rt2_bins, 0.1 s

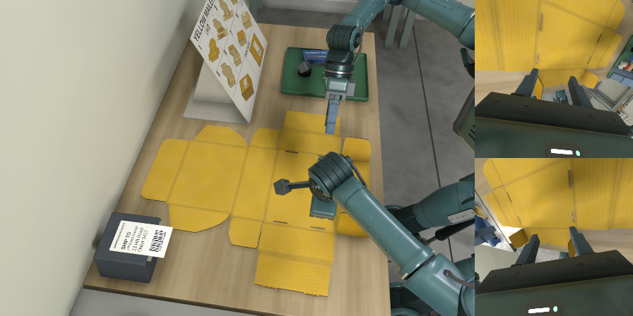R 432 -34 116, 1 46 -89, -1 -89 -46, 60. L 438 202 118, -2 -48 -88, -4 -88 48, 60. Base. Camera 504 871 909, 12 -69 -72, -99 -17 0

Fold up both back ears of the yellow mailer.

0 144 121 123 119 128 129 116 145 134 124 137 127 127 117 128 128 128
